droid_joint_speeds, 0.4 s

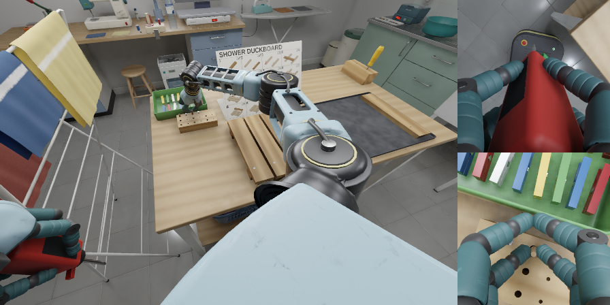R joints 75 56 -80 65 -111 58 -61, 650 -459 74, 46 -13 -88, -27 -96 0, 0, tips 19 -7 130, 19 6 130, -19 10 131, -19 -10 131. L joints 106 36 -78 122 -68 101 11, 331 79 260, 0 1 -100, 20 -98 -1, 15, tips 22 15 128, 19 -16 130, -19 -15 129, -19 18 130. Torso joints 739. Base. Head -51 52. Camera 102 -61 553, 38 -49 -78, -78 -62 0

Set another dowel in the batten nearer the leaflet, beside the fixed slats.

[0.11, 0.34, 0.05, 0.46, -0.01, 0.23, 0.16, 1.00, 0.000, 0.000, 0.000, 0.000, 0.000, 0.000, 0.000, 0.000, 0.000, 0.000, 0.000, 0.000, 0.00, 0.00, 0.00, 0.00, 0.00, 0.00, 0.01, 1.00, 0.000, 0.000, 0.000, 0.000, 0.000, 0.000, 0.000, 0.000, 0.000, 0.000, 0.000, 0.000, 0.000, 0.000, 0.000, 0.000, 0.00, 0.00]
